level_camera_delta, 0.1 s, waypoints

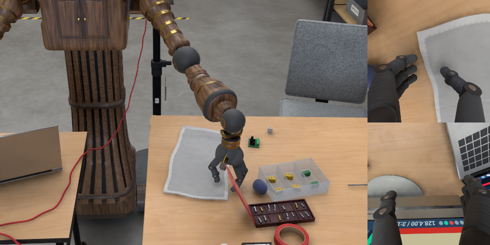R -781 971 1191, 0 100 0, 100 0 7, 126, tips 0 -75 145, 23 74 147, 0 74 147, -23 74 147. L 172 1060 1235, -1 100 -5, -92 1 39, 46, tips 0 32 145, 23 -31 147, 0 -31 147, -23 -31 146. Camera 1085, 1 56 83, 100 -3 0

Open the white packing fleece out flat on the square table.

R500499500 L500480500500500500505t500504500i500496500m500496500r500496500
